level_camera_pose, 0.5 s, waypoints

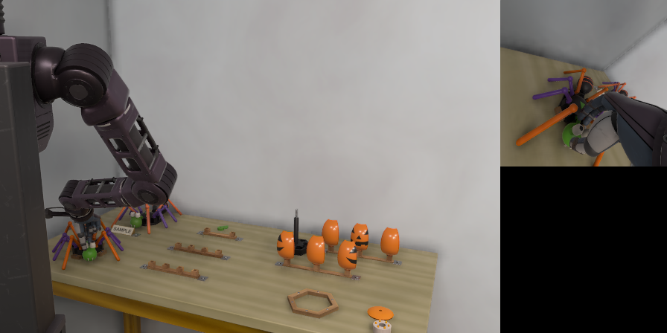R -463 556 1319, 5 100 3, -14 -2 99, 28, tips 12 19 105, 20 60 105, 5 60 105, -9 35 52, -18 33 48. Base. Camera 611, 0 24 97, 100 0 0
R384639580505600503486498599028t500500500i500500500m500500500r500500500l500500500 B500500500

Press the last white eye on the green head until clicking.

R384633578503599510492490599028m500499500r500500504l501500501
